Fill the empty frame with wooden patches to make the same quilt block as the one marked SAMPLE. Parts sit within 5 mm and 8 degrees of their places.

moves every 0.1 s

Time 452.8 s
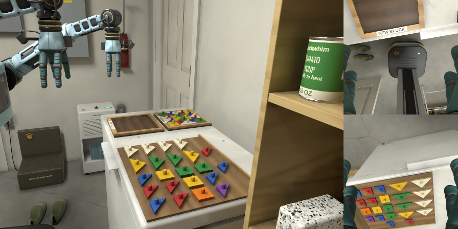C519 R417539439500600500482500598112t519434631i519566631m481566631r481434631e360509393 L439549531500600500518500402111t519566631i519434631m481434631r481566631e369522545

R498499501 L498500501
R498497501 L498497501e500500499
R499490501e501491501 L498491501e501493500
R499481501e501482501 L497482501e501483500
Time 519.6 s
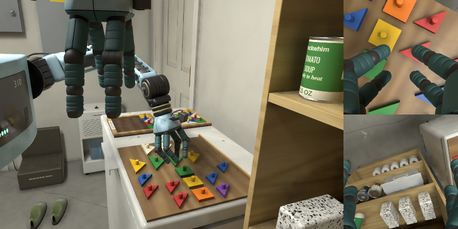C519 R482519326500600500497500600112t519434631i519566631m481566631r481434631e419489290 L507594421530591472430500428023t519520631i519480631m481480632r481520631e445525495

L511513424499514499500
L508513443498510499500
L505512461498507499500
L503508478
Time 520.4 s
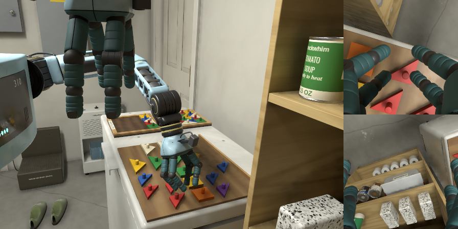C519 R482519326500600500497500600112t519434631i519566631m481566631r481434631e419489289 L512600397525591466421500439023t519520631i519480631m481480632r481520631e457528477

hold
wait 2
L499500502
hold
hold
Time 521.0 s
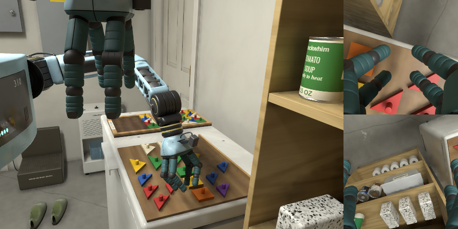C519 R482519326500600500497500600112t519434631i519566631m481566631r481434631e419489289 L512600397526591466421500439023t519520631i519480631m481480632r481520631e457529477

hold
hold
L496499501500503500500
L492499500500508499500
L482499498500519499500
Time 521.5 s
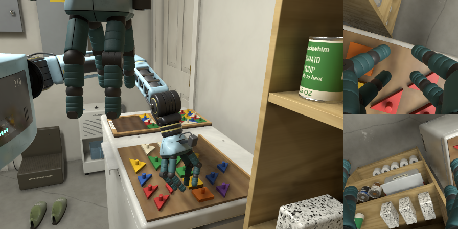C519 R482519326500600500497500600112t519434631i519566631m481566631r481434631e419489289 L511600398525591466419500442023t519520631i519480631m481480632r481520631e456529478

L473500496500530500500
L466500495500538500500
L465499495500541500500
L470499496500535500500
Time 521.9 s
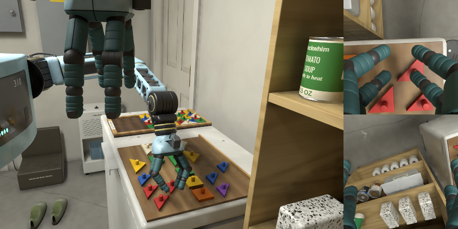C519 R482519326500600500497500600112t519434631i519566631m481566631r481434631e419489289 L503600396514591460405501469023t519520631i519480631m481480632r481520631e455532481

L478499497500526500500
L487499498
L493499499500507501500
hold
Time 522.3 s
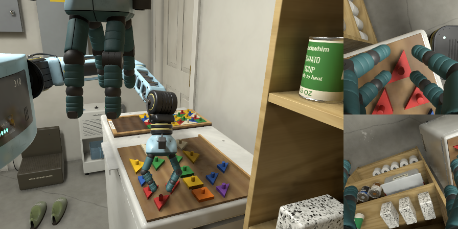C519 R482519326500600500497500600112t519434631i519566631m481566631r481434631e419489289 L496600394502591458400501497023t519520631i519480631m481480632r481520631e455534481

hold
hold
L499500501
L499505501
L500513501
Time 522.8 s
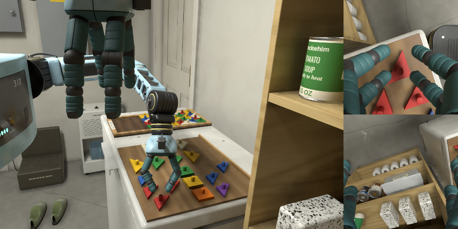C519 R482519326500600500497500600112t519434631i519566631m481566631r481434631e419489289 L496600394501591458400500497023t519520631i519480631m481480632r481520631e455534481

L500519501
L500522501e501508498
L500518501e501506498
Le501504498
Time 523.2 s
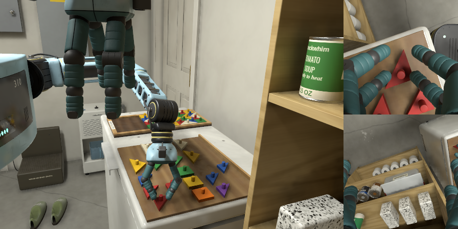C519 R482519326500600500497500600112t519434631i519566631m481566631r481434631e419489289 L497607395501591458400500498023t519520631i519480631m481480632r481520631e456537480

hold
hold
Lt500495500i500505500m500506500r500495500
L499500500
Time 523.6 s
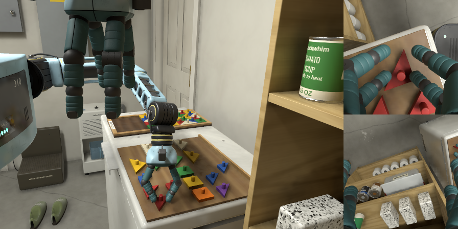C519 R482519326500600500497500600112t519434631i519566631m481566631r481434631e419489289 L497608395501591458400500497021t519519631i519481631m481481632r481519631e456537480

Lt500495500i500505500m500506500r500495500
Lt500495500i500505500m500506500r500494500
Lt500495500i500505500m500506500r500495500
Lt500495500i500505500m500506500r500494500
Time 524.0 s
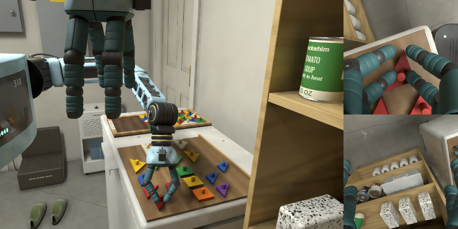C519 R482519326500600500497500600112t519434631i519566631m481566631r481434631e419489289 L497608394501591458400500497010t519513631i519487631m481487632r481514631e456537480

Lt500495500i500505500m500501499r500500499
Lt500495500i500505500r500500499
Lt500495500i500505500
Lt500499499i500503498m500506498r500495498
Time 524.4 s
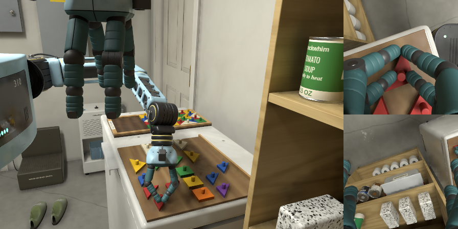C519 R482519326500600500497500600112t519434631i519566631m481566631r481434631e419489289 L497608394501591458400500497000t519507631i519492631m481488632r481514631e456537480

L499496501t500498498i500506497m500510497r500491497
L499489501i500504498m500508498r500492498
L499482501t500498499r500493498
L498477500
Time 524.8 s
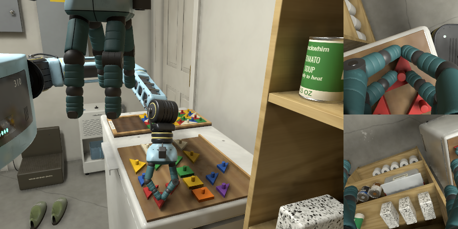C519 R482519326500600500497500600112t519434631i519566631m481566631r481434631e419489289 L497605395501591458400500497000t519507630i519493631m481489632r481513631e456536480

L498479500
hold
hold
hold
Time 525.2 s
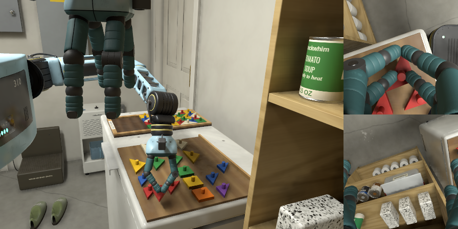C519 R482519326500600500497500600112t519434631i519566631m481566631r481434631e419489289 L496600394501591458400500497000t519507630i519493631m481489632r481513631e455534481

hold
hold
L498492505499498500500
L498485512499494500500
L496482527499486500500
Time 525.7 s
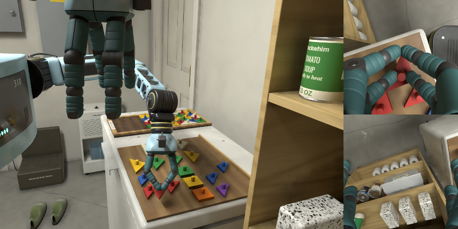C519 R482519326500600500497500600112t519434631i519566631m481566631r481434631e419489289 L496598396502591458400500495000t519507630i519493631m481489632r481513631e455533483

L493484544500478500500e475485538
L490489563500468500500e462484550
L488492577500460500500e449488558
L486495586500456500500
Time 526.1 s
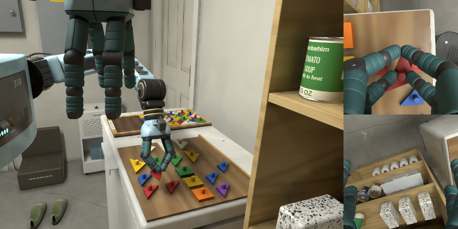C519 R482519326500600500497500600112t519434631i519566631m481566631r481434631e419489289 L494594413515590460406500465000t519507630i519493631m481489632r481513631e443528497

L485497590500454501500
L484499591500453501500
L484500592500452501500
L484501592501452501500
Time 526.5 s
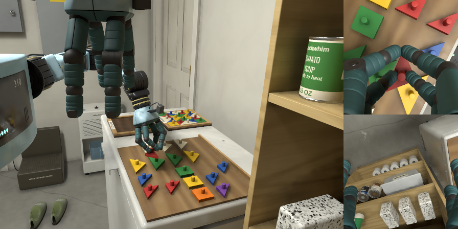C519 R482519326500600500497500600112t519434631i519566631m481566631r481434631e419489289 L490593439531590470431500428000t519507630i519493631m481489632r481513631e419532513

L484501593501452501500
L484501594501452500500
L483500594501452500500
L482501595501451501500e442524501
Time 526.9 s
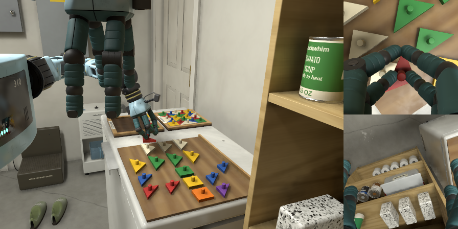C519 R482519326500600500497500600112t519434631i519566631m481566631r481434631e419489290 L483594472542590491483499402000t519507630i519493631m481489632r481513631e396541518

L481500595501451501500e451522497
L481501595501451501500e461519495
L480501595501452501500e471514494
L480501595501452501500e480510495
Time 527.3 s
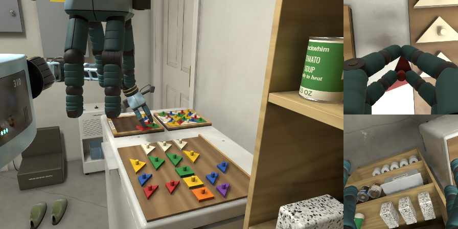C519 R482519326500600500497500600112t519434631i519566631m481566631r481434631e419489290 L478594499541590511529498404000t519507630i519493631m481489632r481513631e381547517

L479500595501452501500e486505497
L478500594501451501500e495501499
L478500593501451501500e503498501
L478503593502451501500e509498502
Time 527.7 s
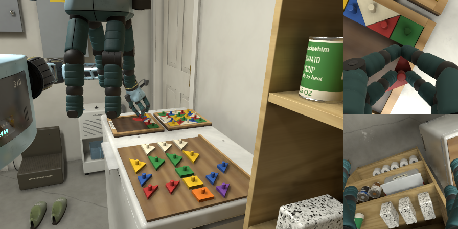C519 R482519327500600500497500600112t519434631i519566631m481566631r481434631e419489290 L470594529529591529573498432000t519507630i519493631m481489632r481513631e378549516

L478507591502452501500
L479510582502457501500
L482512570501463501500
L486512552502472500500
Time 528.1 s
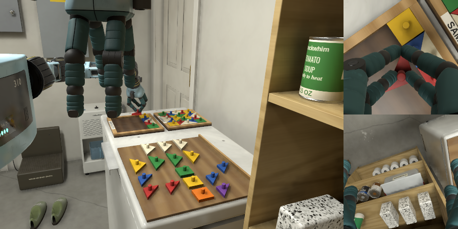C519 R482519327500600500497500600112t519434631i519566631m481566631r481434631e419489290 L462597560508591540598500481000t519507630i519493631m481489632r481513631e383546517

L490510536502480500500
L493507520
hold
hold
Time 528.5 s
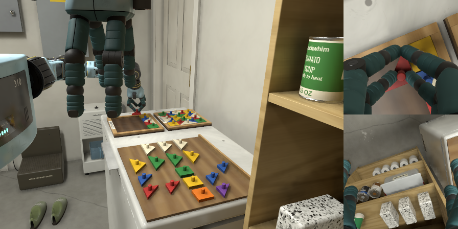C519 R482519327500600500497500600112t519434631i519566631m481566631r481434631e419489290 L459601569501591542600500497000t519507630i519493631m481489632r481513631e387545518

hold
hold
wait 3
L499498498
hold
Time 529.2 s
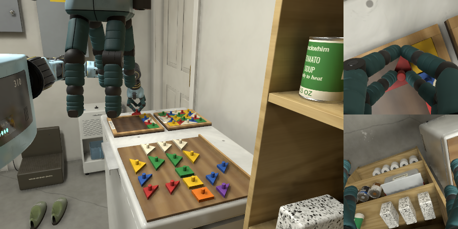C519 R482519327500600500497500600112t519434631i519566631m481566631r481434631e419489290 L459601569501591542600500498000t519507630i519493631m481489632r481513631e387545518

L499498498
hold
hold
L499504499500499500500
L499508499
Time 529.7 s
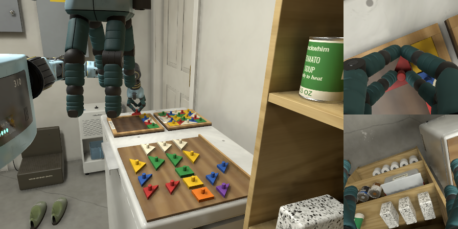C519 R482519327500600500497500600112t519434631i519566631m481566631r481434631e419489290 L459601569501591542600500498000t519507630i519493631m481489632r481513631e387545518

L499512499
L499513499
L499512499
L499510499
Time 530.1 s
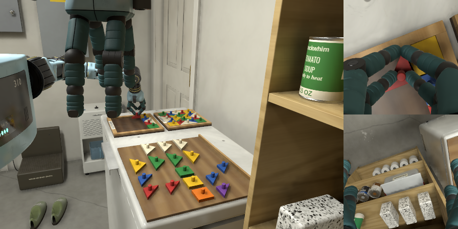C519 R482519327500600500497500600112t519434631i519566631m481566631r481434631e419489290 L459605569500591542600500499000t519507630i519493631m481489632r481513631e388544518

L500507500
L500505500
L501504501
hold
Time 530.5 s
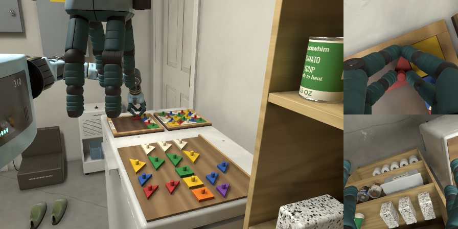C519 R482519327500600500497500600112t519434631i519566631m481566631r481434631e419489290 L459608570501591542600500499000t519507630i519493631m481489632r481513631e389544518

L500501500
L499500499
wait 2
Lt500499499
Lt500502500i500499499m500503498r500496498
Lt500508501i500492500m500496499r500502499
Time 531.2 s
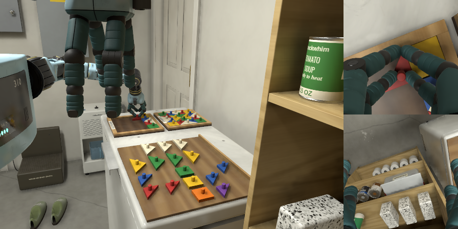C519 R482519327500600500497500600112t519434631i519566631m481566631r481434631e419489290 L459608570501591542600500499000t519507630i519493631m481489632r481513631e389544518

Lt500512501i500488501m500492500r500506500
Li500489501m500492500r500506500
Lm500494500r500505500
hold
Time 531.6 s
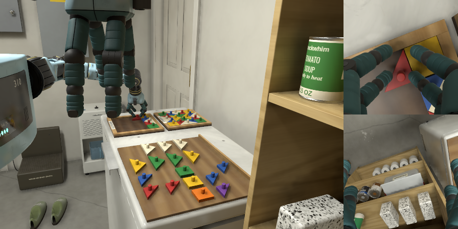C519 R482519327500600500497500600112t519434631i519566631m481566631r481434631e419489290 L459608570501591542600500499020t519519631i519482631m481481631r481519631e389544518

Lm500499500r500501500
hold
L499498499
L499497499
L499492499
L499486499
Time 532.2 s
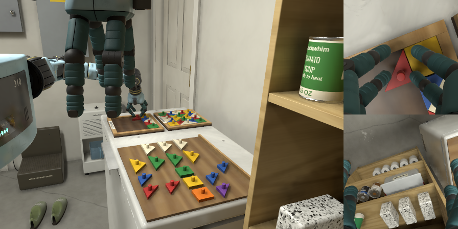C519 R482519327500600500497500600112t519434631i519566631m481566631r481434631e419489290 L459607570501591542600500499022t519519631i519481631m481480631r481520631e389544518

L500479496500499500500
L503473490500497500500
L508472477500493500500
L514473462500489500500
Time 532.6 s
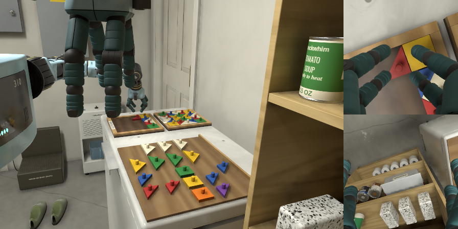C519 R482519327500600500497500600112t519434631i519566631m481566631r481434631e419489290 L460600567500591542600500502022t519519631i519481631m481480631r481520631e389544518

L520478446500484500500
L524483434500480500500
L527489426500478500500
L528494422500477501500
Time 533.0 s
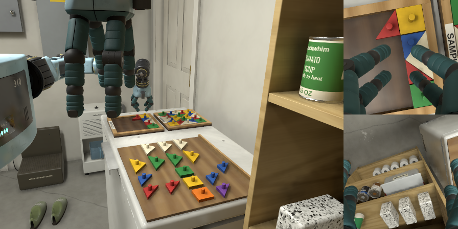C519 R482519327500600500497500600112t519434631i519566631m481566631r481434631e419489290 L468594549492591541598499521022t519519631i519481631m481480631r481520631e396540518

L529497420500476501500e553480490
L529499420499476501500e559478485
L528499420499476500500e561478480
L528500420500476500500
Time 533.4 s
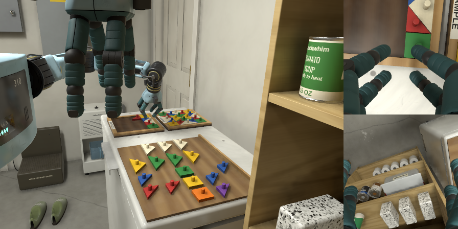C519 R482519327500600500497500600112t519434631i519566631m481566631r481434631e419489290 L479594524481591538589500545022t519519631i519481631m481480631r481520631e414534516

L528502420500476500500
L528506421499477500500
L526510428499479500500
L522514437499481500500
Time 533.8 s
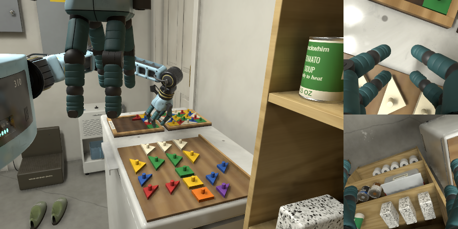C519 R482519326500600500497500600112t519434631i519566631m481566631r481434631e419489290 L489595499472590532575500566022t519519631i519481631m481480631r481520631e433531506

L516514453499486500500
L510513467499490500500
L505508481
L502504491
